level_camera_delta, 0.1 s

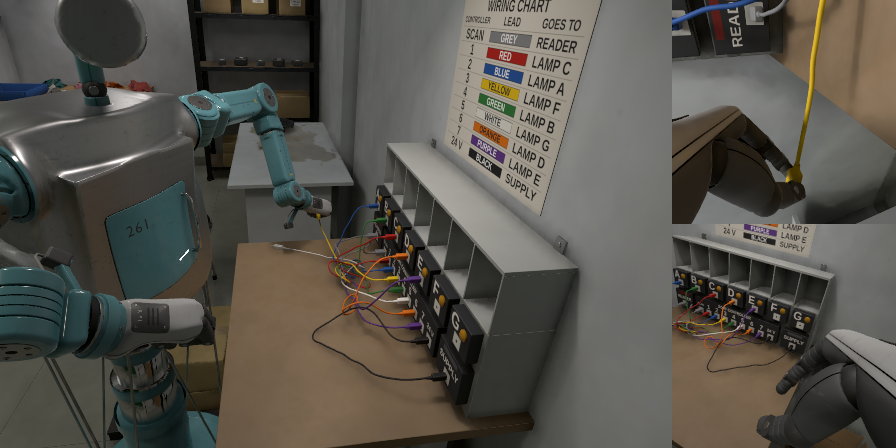R -190 404 430, -5 86 51, 97 -8 23, 16, tips 16 25 125, 15 69 126, 7 44 74. L -41 629 1282, -10 65 75, -99 -1 -12, 1, tips 15 -35 124, 16 -57 125, 7 -45 63. Base. Camera 692, 1 46 89, 100 -3 0

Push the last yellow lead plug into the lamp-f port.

R500500500500500500499t500500500i500500500m500499500 L482487487497531500499t504474489i505524489m500500501 B500500500
